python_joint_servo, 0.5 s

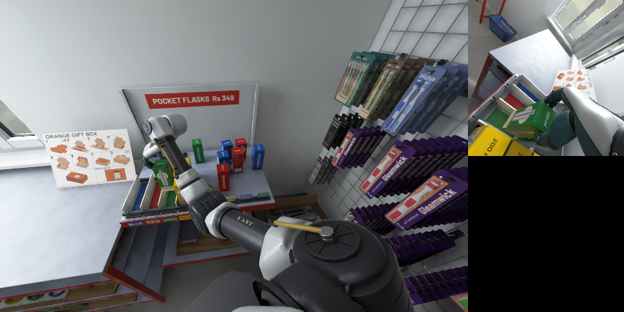R joints 50 -4 78 22 -98 -50, 631 -127 210, 15 -9 -99, 53 85 0, 51, tips 14 13 124, 24 79 126, 7 79 125, -10 43 56, -22 42 51. Torso joints 422. Base. Head -40 40. Camera 61 -57 674, 58 -49 -65, -64 -77 0
arm.servo_j([0.876, -0.078, 1.361, 0.382, -1.704, -0.873])
arm.gripper.move(0.051)
arm.move_thumb(0.014, 0.013, 0.124)
arm.move_index(0.024, 0.079, 0.126)
arm.move_middle(0.007, 0.079, 0.125)
arm.move_ring(-0.010, 0.043, 0.056)
arm.move_little(-0.022, 0.042, 0.051)
torso.move(0.422)
base.move(0.000, 0.000, 0.000)
head.move(-0.697, 0.701)

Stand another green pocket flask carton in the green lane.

arm.servo_j([0.850, -0.066, 1.309, 0.387, -1.626, -0.912])
arm.gripper.move(0.036)
arm.move_thumb(0.015, 0.025, 0.123)
arm.move_index(0.024, 0.074, 0.125)
arm.move_middle(0.006, 0.073, 0.124)
arm.move_little(-0.021, 0.041, 0.052)
head.move(-0.695, 0.701)
